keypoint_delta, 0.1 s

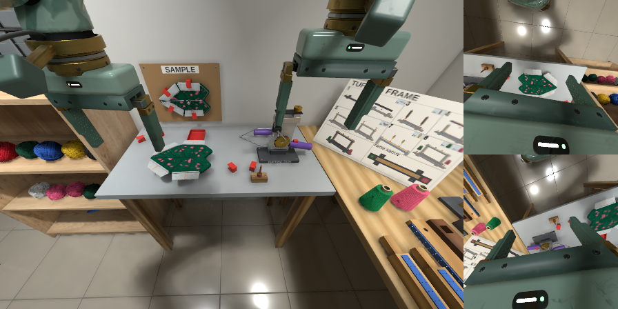R 144 138 239, 0 100 0, -100 0 10, 110. L -189 173 222, 0 100 0, -100 0 10, 110. Base. Head 6 43. Camera 482, 0 68 73, 100 0 0

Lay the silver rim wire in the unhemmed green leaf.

R500500500 L500500500500500500500500500 B520497482
